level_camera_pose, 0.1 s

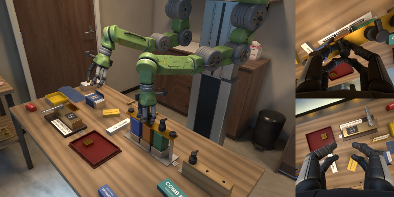R -257 435 977, -37 88 -28, -52 6 85, 37, tips 18 -26 146, 18 26 146, -18 26 146, -18 -26 146. L 8 521 784, 1 100 0, 28 0 -96, 25, tips 20 20 146, 18 -21 146, -18 -6 141, -18 5 141. Base. Camera 1496, 1 47 88, 100 -3 0
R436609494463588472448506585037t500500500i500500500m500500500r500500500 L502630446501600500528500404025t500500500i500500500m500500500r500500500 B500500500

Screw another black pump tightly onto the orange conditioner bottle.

Ri500501500 L502630446501600500528500404020t500501500i500499500m500499500r500501500
